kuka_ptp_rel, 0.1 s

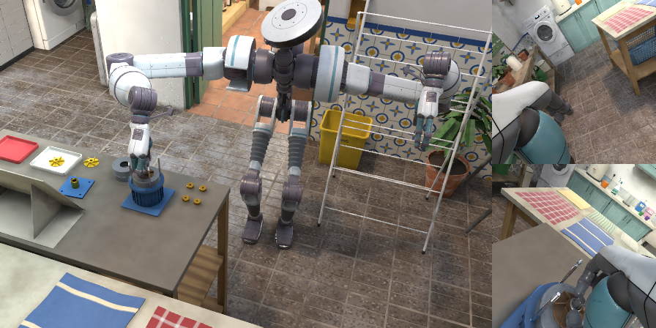R joints 110 78 -63 116 71 -73 37, 703 -419 143, 0 0 -100, 100 2 0, 10, tips 24 36 133, 27 80 135, 8 54 93. L joints -8 68 88 132 92 -97 21, 416 527 258, 0 0 -100, -100 0 0, 119, tips 21 14 152, 30 -130 154, 6 -130 154. Torso joints 297. Base. Camera 1956 128 1253, -77 -11 -63, -17 98 4

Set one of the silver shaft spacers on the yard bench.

R: GRIP(7.8)
R: SET_index({index_x 0.2, index_y -0.9, index_z 0.0})
